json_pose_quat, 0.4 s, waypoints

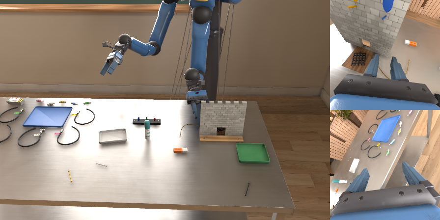R 650 172 131, 68 46 -57, 23 -87 -43, 94. L 329 698 72, 19 82 -54, 97 -23 0, 34. Base. Camera 989 1835 940, -32 -78 -54, -92 39 -1
{"right": {"position": [0.650, 0.172, 0.131], "rotation": [0.251, -0.887, -0.021, -0.387], "gripper": 0.094}, "left": {"position": [0.329, 0.698, 0.072], "rotation": [0.298, -0.689, -0.545, -0.374], "gripper": 0.034}, "base": [0.000, 0.000, 0.000]}

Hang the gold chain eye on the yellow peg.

{"right": {"position": [0.650, 0.173, 0.131]}, "left": {"position": [0.435, 0.712, 0.046], "rotation": [0.263, -0.732, -0.487, -0.397]}}
